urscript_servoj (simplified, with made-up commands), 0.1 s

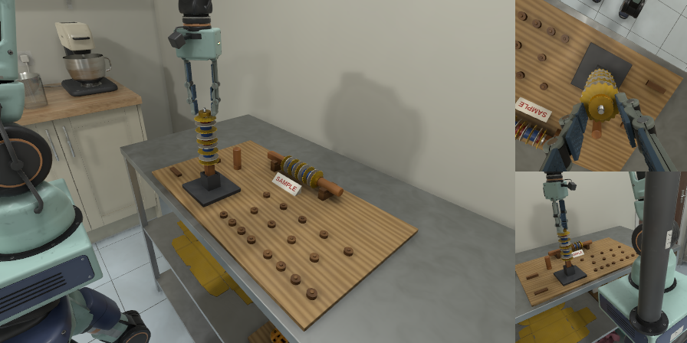R joints -20 10 -4 103 1 67 -28, 445 121 273, 0 0 -100, -69 73 0, 41. Torso joints 394. Base. Camera 92 -548 510, 54 68 -50, 79 -62 1
servoj([-0.3407, 0.1714, -0.0671, 1.8005, 0.0158, 1.1657, -0.4903])
rq_move(180)
set_torso([0.394])
set_base([0.000, 0.000, 0.0000])

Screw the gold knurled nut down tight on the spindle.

servoj([-0.3013, 0.1748, -0.0179, 1.7958, -0.0005, 1.1713, -0.9301])
